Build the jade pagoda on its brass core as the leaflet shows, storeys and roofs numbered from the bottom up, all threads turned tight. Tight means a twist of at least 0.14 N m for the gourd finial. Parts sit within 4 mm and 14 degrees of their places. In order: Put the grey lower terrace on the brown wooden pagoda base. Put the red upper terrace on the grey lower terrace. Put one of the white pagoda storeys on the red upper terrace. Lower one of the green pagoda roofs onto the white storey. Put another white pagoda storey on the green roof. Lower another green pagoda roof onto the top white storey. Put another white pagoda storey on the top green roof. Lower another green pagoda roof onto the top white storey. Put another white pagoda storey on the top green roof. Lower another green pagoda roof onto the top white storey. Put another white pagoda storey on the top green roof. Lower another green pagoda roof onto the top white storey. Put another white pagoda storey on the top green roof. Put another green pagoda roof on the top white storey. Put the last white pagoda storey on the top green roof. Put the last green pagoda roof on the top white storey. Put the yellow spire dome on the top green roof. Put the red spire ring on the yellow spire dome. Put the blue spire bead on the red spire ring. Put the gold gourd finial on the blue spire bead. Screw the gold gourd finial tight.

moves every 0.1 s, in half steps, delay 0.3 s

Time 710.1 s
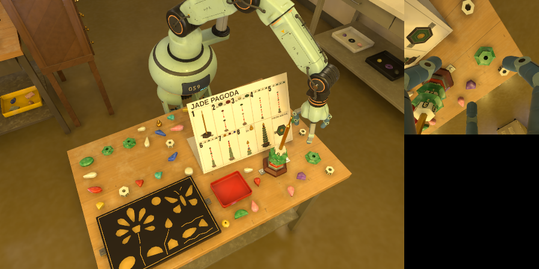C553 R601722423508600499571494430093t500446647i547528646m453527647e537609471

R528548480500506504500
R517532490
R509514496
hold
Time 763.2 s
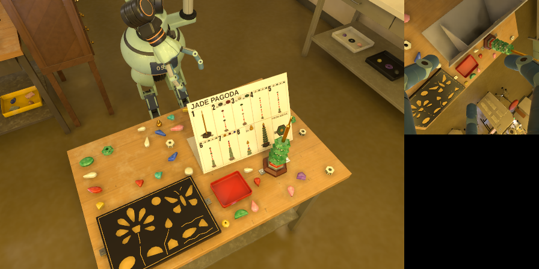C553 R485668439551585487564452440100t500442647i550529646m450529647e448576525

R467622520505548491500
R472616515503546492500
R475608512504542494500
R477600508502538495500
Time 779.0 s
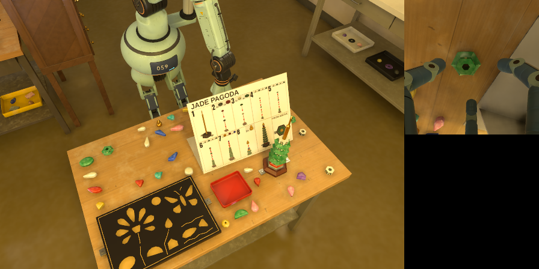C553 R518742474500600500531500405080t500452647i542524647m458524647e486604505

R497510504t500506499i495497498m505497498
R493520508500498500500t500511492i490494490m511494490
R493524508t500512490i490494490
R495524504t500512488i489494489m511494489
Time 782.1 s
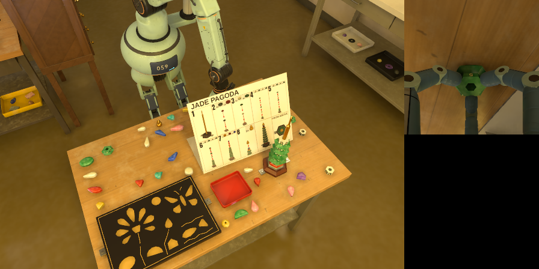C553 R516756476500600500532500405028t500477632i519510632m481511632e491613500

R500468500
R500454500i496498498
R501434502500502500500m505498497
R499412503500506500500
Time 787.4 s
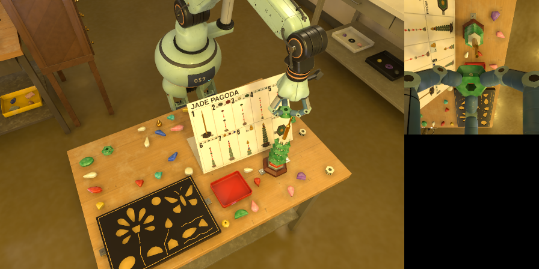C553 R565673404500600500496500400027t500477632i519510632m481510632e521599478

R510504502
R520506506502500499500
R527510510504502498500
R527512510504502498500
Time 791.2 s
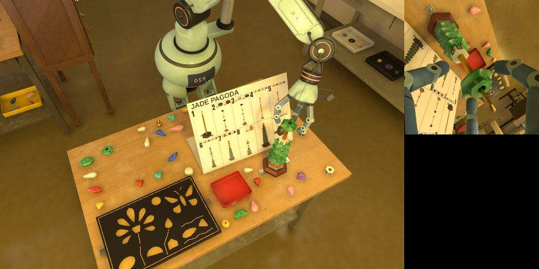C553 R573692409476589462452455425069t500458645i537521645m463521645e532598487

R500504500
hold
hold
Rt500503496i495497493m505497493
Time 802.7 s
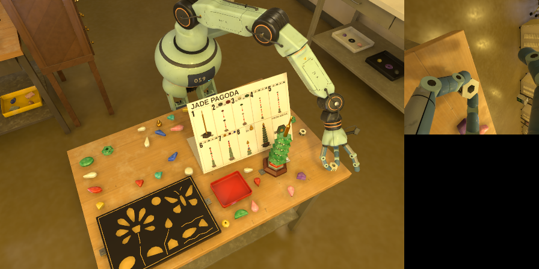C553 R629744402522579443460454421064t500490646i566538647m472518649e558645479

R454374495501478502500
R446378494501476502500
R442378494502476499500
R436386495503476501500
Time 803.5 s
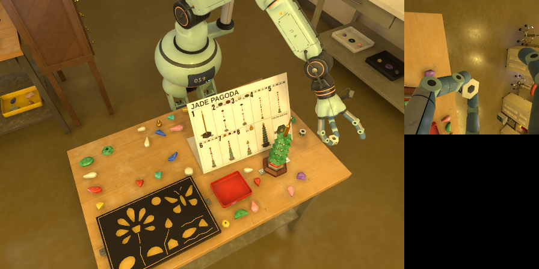C553 R611695400538579452486453413064t500490646i566538647m472518649e536604483

R393424502503476501500
R391446507501478502500
R402472513500482500500
R416492520500486500500
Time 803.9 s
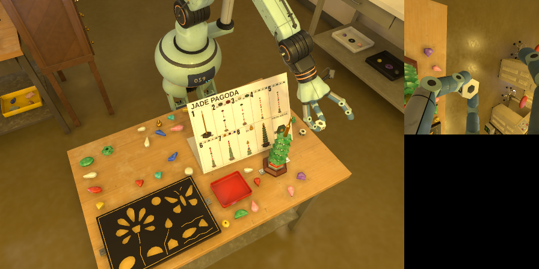C553 R591675399546579459502453412064t500490646i566538647m472518649e520590489

R441504521501492502500
R464508517501496502500
R484506508
R495504503
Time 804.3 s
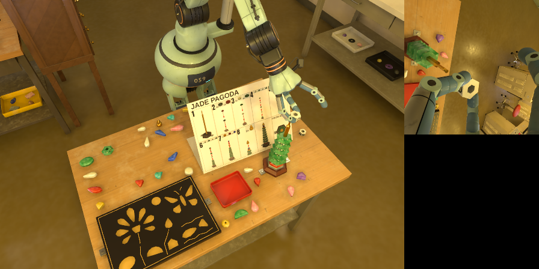C553 R571670403551579465513453413064t500490646i566538647m472518649e508582495

hold
hold
R509502505502504499500
R517504512502510499500
R523506516503514501500
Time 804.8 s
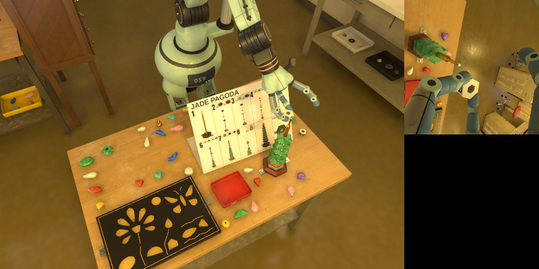C553 R568671405551579466514453413064t500490646i566538647m472518649e505580497

R524508518504516500500
R519512513504514500500
R512514507502508499500
R506518504500504500500
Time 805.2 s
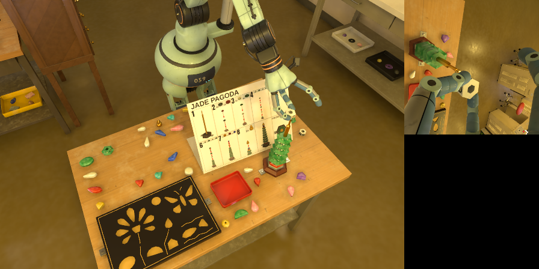C553 R571672407548580464508455411064t500490646i566538647m472518649e507580498

R501520502
R500526500
R500532500
R500538500
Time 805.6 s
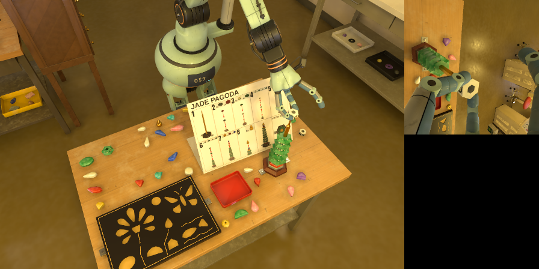C553 R574675409546580462502456410064t500490646i566538647m472518649e508580498

R500538500
R500534500
R500526500
R500524500
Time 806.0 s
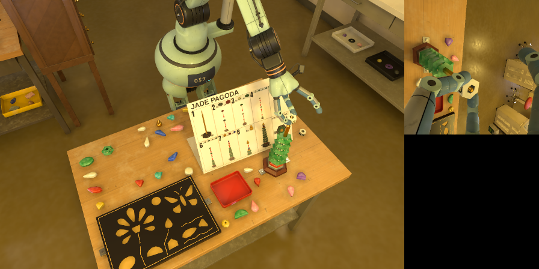C553 R574681409546580462502456410064t500490646i566538647m472518649e510582496

R500522500
R500522500
R500524500
R500528500
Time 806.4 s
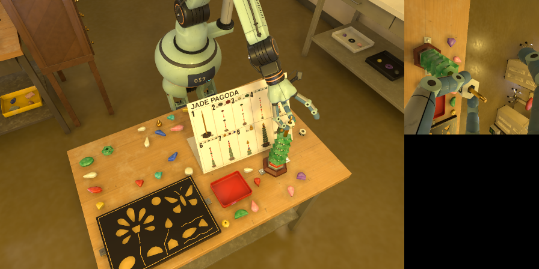C553 R574688409546580462502456410064t500490646i566538647m472518649e511584493

R502530499
R502528499
R502526499
R502526499
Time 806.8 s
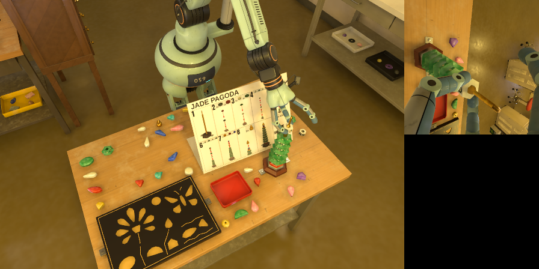C553 R574693409546580462502456410064t500490646i566538647m472519649e513586490

R502522499
R502516499
R502512499
hold
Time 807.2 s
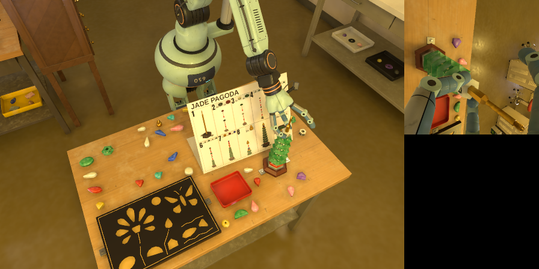C553 R574699409545580462502456410064t500490646i566538647m472518649e514588488

hold
hold
R500502500t500474502i490494500m490504497
Rt500466501
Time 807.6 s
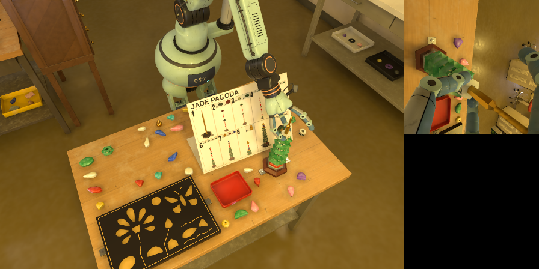C553 R574702409545580462502456410064t500490646i566538647m472518649e515590486

R499500503i491495500
R495494504i491495499
R492490506i491495499
R488486508i490495500m499500500
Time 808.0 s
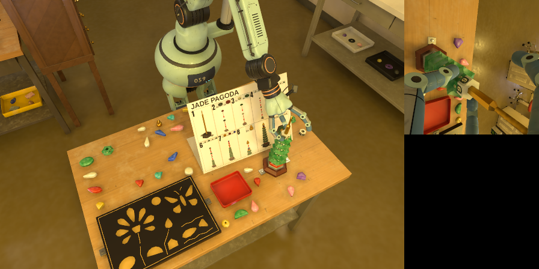C553 R574702409545580462502456410079t500465648i557533647m466521647e515590486

R483476515i489494500
R474464521i498499500m500499500
R460454532503502501500t500504499i496497500m505497499
R448444540504506503500t500499500i495497500m499501500
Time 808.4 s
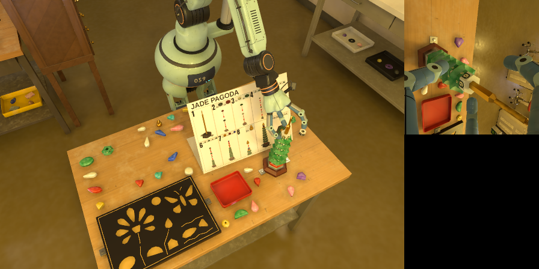C553 R572699410546580462502456410079t500456647i548528646m462522646e514588488

R429438547504510505500
R408438550505512506500
R393444550508514507500
R387454547509516509500m499500500
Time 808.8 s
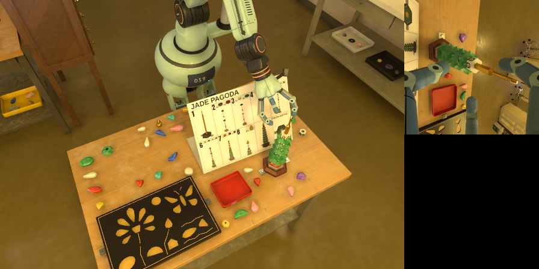C553 R562688418544581461500457410073t500457646i542524647m464521646e507580498

R381464543510518511500
R378474537511518510500
R374484533511520510500
R371494527511520510500
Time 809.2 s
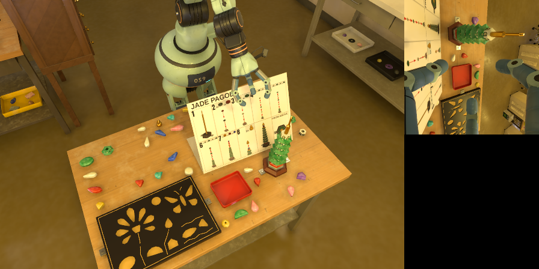C553 R539677428536585461492461408074t500455647i539523647m461523646e496572517

R370504524513520509500
R372512518513520509500
R369522513513522509500
R371530508513522509500
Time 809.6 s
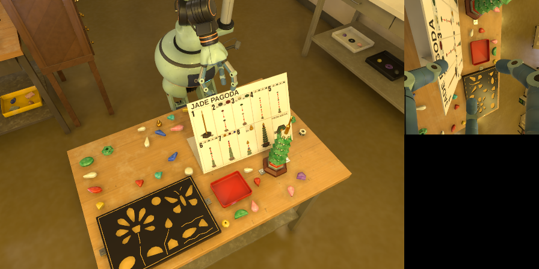C553 R512673435525589463481467407074t500455647i539523647m461522646e492569530

R373538502513522509500
R376544499512522507500
R375552497514522507500
R378558494514522507500
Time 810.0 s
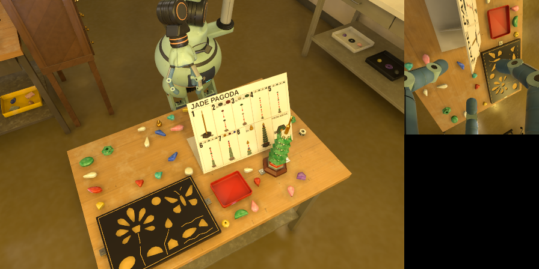C553 R485678438516594469468475409074t500455647i539523647m461522646e493570527

R382564489514520507500
R385568486512520507500
R389572484511520506500
R390576483513520505500
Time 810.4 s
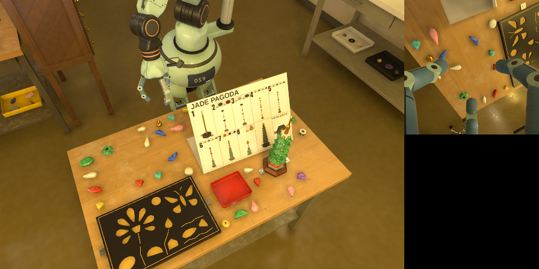C553 R458690437508597476455483412074t500455647i539523647m461522646e487572512

R393580480513520505500
R396584476512520503500
R400588476511518504500
R403590477511518504500
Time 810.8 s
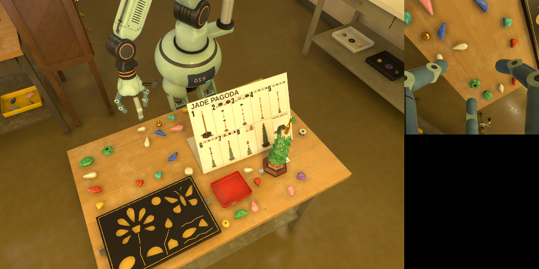C553 R435705434503599485443490418074t500455647i539523647m461522646e473581494

R408592475510516502500
R416588476507514501500
R429578480505512502500
R442566485505510502500
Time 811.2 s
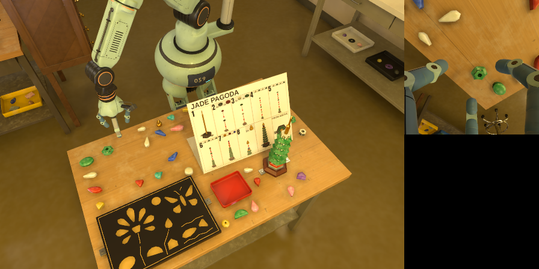C553 R414724429501600494433496426074t500455647i539523647m461522646e456596479

R460548490504508503500
R476532496
R488516499
R497506499500500500500
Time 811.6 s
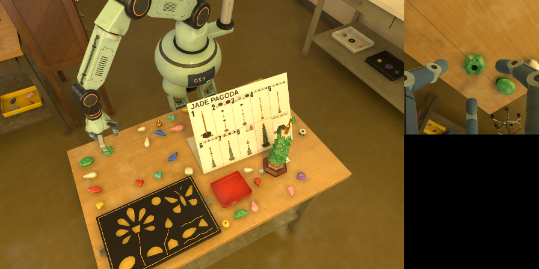C553 R399739425501600499427500432074t500455647i539523647m461522646e443614470

hold
hold
R502510499t500505495i495497494m506496493
R501522497t500510491i490494487m511493486
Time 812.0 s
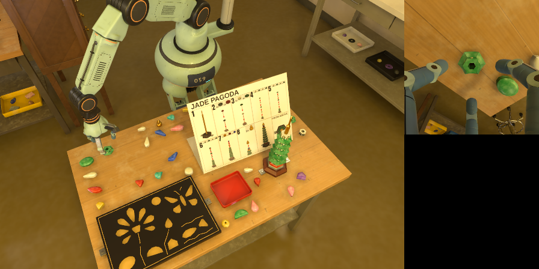C553 R397742425500600500426500433074t500455647i539523647m461522646e441618469

R501528497t500512487i489494487m511494487
R502528499t500512490i490494491m509495492
R502526499i496498496m503498497
R502524499i497498499m503498500
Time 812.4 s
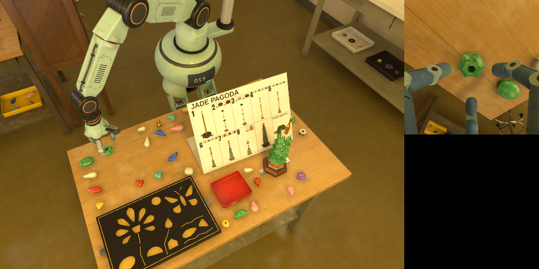C553 R398745424500600500426500432056t500463641i531518638m470517637e440620468

R500522500t500500503i498498499m502499499
R499520498t500495505i494496498m506497498
R500518500t500497501i499499500m501500500
R500514500t500502497
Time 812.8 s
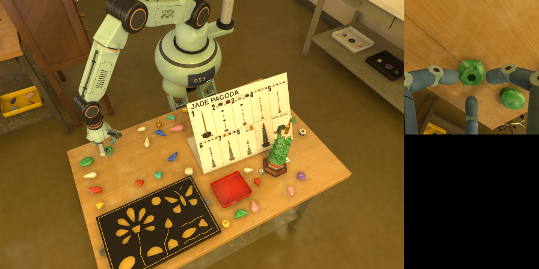C553 R398751424500600500426500432041t500472633i525515632m475514633e439624467

R500510500t500504496
R500510500
R500508500
R500506500
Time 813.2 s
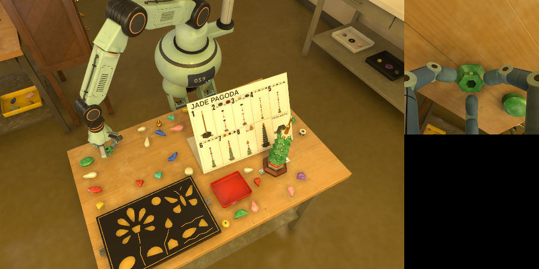C553 R398755424500600500426500432039t500471634i523513632m477513632e438627466

hold
R500502500
hold
hold
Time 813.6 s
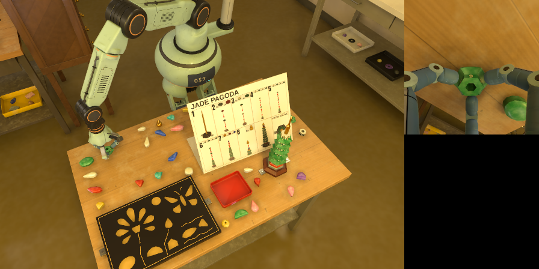C553 R398756424500600500426500432038t500472633i523513632m477514632e438628465

Rt500505500i496498500m504497500
hold
Rt500505500
Rt500503500i496498500m504498500
Rt500503500i496498500m504498500
Rt500503500m504498500
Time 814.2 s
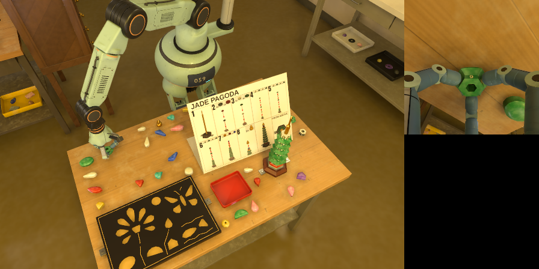C553 R398756424500600500426500432031t500476633i520512632m480512632e438628465

Rt500504500i501500500m501500500
Rt500500499i498499499m502499499
Rt500502498i495497497m505497497
Rt500504497i492495495m508495495
R500500500
R500494500
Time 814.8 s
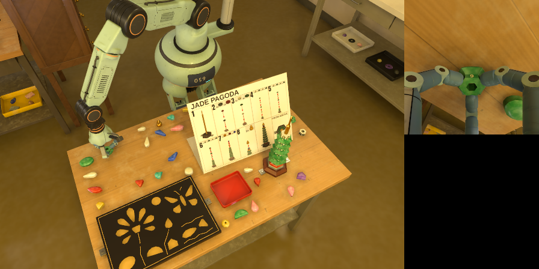C553 R398756424500600500426500432027t500479633i519511633m481511633e438628465

R500484500
R500470500i493497497
R502458499500498500500
R511444495
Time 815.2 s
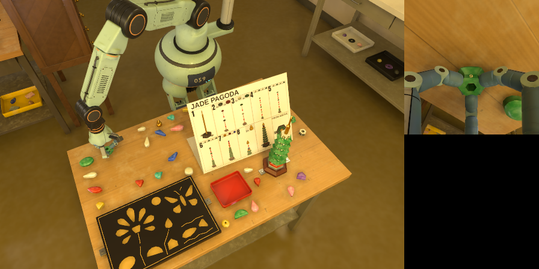C553 R398756424500600500426500432025t500479632i517509632m482510632e438628466

R524430489
R548424475500498500500
R572422464500496500500
R591426459502494499500
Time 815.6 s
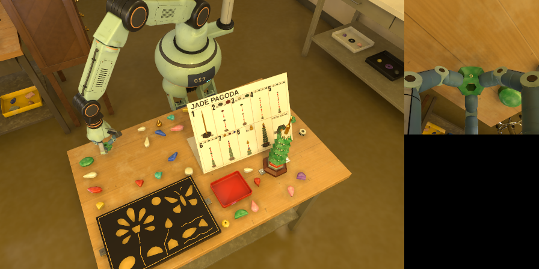C553 R399747424500600500427500432025t500479632i517509632m482510632e441621467

R602430459
R608434462502496499500
R611438463500494500500
R614442466499494498500
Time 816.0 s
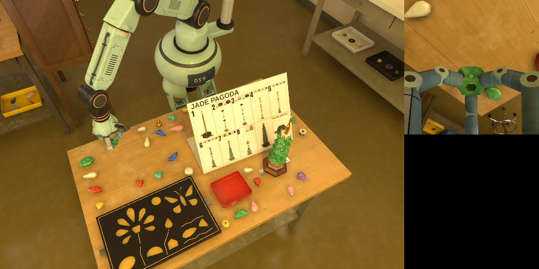C553 R413730417500600499429499430024t500479632i517509632m482510632e452609469

R618444469501494497500
R618446473501494497500
R619448475
R620450479499496498500
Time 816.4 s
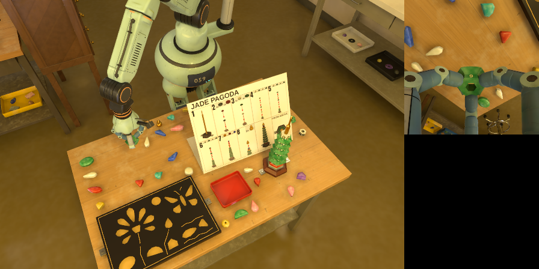C553 R437716409499600499431499427024t500479632i517509632m482510632e467600471

R619452481500494500500
R623452484502492499500
R623454489501494497500
R620456492499494498500
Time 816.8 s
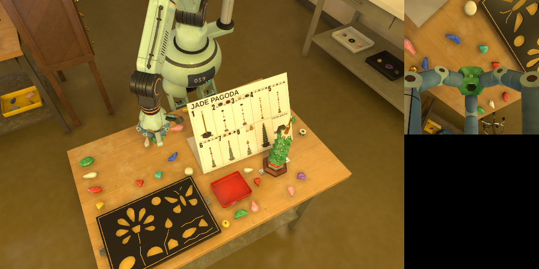C553 R463705404500600500434499425024t500479632i517509632m482510632e481594474

R622456496499494498500
R625456498501494497500
R624460501501496497500
R626460505499496498500
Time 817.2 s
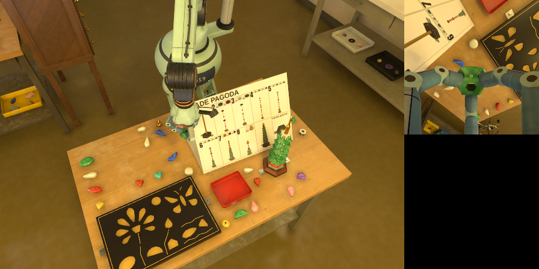C553 R490695401499600500438499422024t500479632i517509632m482510632e492591478

R628460508500494500500
R627462511502494499500
R623466513501496497500
R622468515501496497500
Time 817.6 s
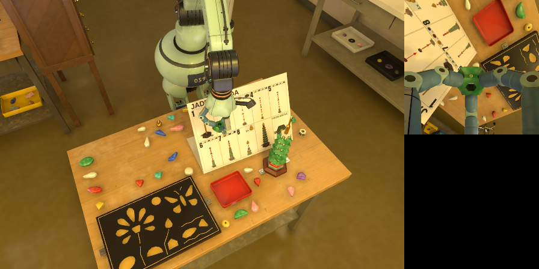C553 R517686401500600499441499419024t500479632i517509632m482510632e501590481

R614472517499496498500
R601478517499496498500
R583486512
R561494507502498499500
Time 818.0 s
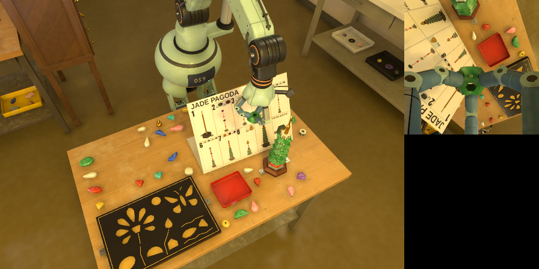C553 R544678404500600500444500417024t500479632i517509632m482510632e511592481

R538498502
R518500500
hold
R500500500i493496496m506497497
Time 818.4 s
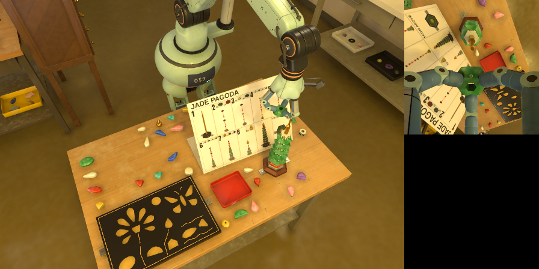C553 R562674407500600500445500416024t500479632i517509632m482510632e519596481

hold
R502500499
R510502498499500498500
R518504496
R524506495501500497500
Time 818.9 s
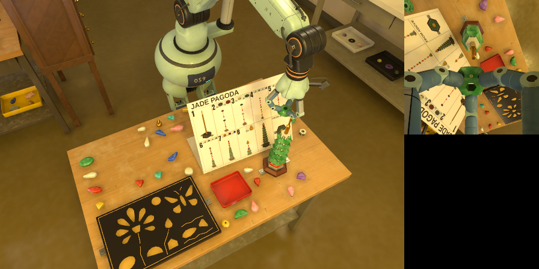C553 R565674407500600500446500416024t500479632i517509632m482510632e520597480

R526508494
R520510495
R512514497502502499500
R506516499
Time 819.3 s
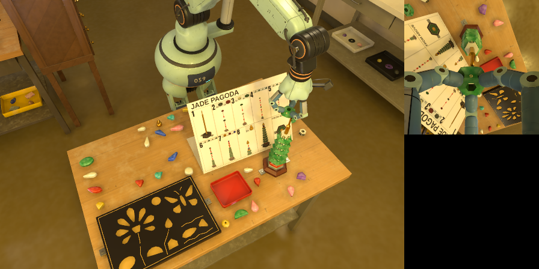C553 R569675406501600500446501416024t500479632i517509632m482510632e522599479

R502520499
R500526500
R500532500
R500536500
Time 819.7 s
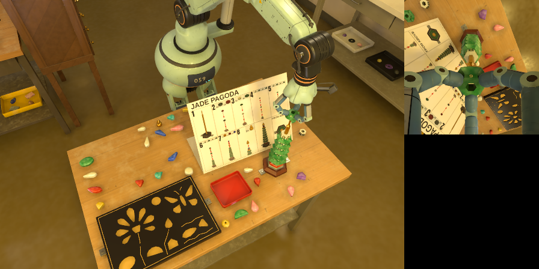C553 R572678406502600501445502416024t500479632i517509632m482510632e524602477

R500536500
R500532500
R500528500
R500524500
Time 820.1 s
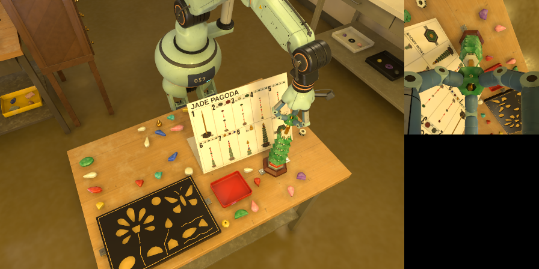C553 R572685406502600501445502416024t500479632i517509632m482510632e525603476

R500522500
R499522498
R501524497
R502524499
